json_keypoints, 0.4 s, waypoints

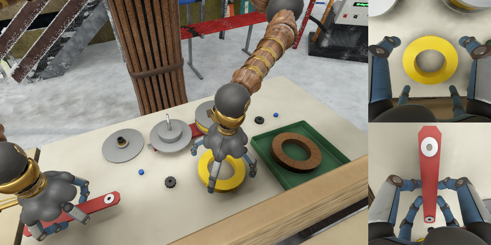R 727 -469 65, 0 0 -100, -70 71 0, 52, tips 0 -37 177, 34 3 176, 3 34 176, -34 -3 176. L 746 19 62, 0 0 -100, -68 73 1, 189, tips 0 104 179, 103 0 179, 0 -104 179, -104 1 179. Base. Camera 1025 -192 627, -66 21 -73, 36 93 -6
{"right": {"points": [726.7, -468.9, 185.3, 751.7, -494.2, 65.2, 701.5, -443.0, 65.3], "thumb": [0.0, -37.0, 176.6], "index": [34.2, 3.4, 175.9], "middle": [3.3, 34.3, 176.2], "ring": [-34.4, -2.8, 176.0]}, "left": {"points": [746.8, 18.3, 181.7, 675.0, 94.9, 62.3, 817.6, -57.5, 61.2], "thumb": [0.0, 104.3, 178.6], "index": [103.4, 0.2, 178.9], "middle": [-0.2, -103.9, 179.0], "ring": [-104.2, 0.5, 178.7]}, "base": [0.0, 0.0, 0.000]}

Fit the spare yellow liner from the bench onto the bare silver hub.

{"right": {"points": [726.6, -468.9, 186.3, 746.3, -488.8, 66.3, 706.7, -448.5, 66.4], "thumb": [2.0, -19.0, 167.7], "index": [13.3, -16.6, 164.9], "middle": [-15.5, 13.1, 164.2], "ring": [-14.3, 16.3, 165.8]}, "left": {"points": [747.7, 19.2, 147.1, 678.9, 92.7, 27.5, 816.1, -53.5, 26.7], "thumb": [0.0, 97.3, 178.6], "index": [97.4, 0.2, 178.8], "middle": [-0.2, -97.9, 179.0], "ring": [-97.7, -0.4, 178.7]}, "base": [0.1, 0.0, 0.000]}
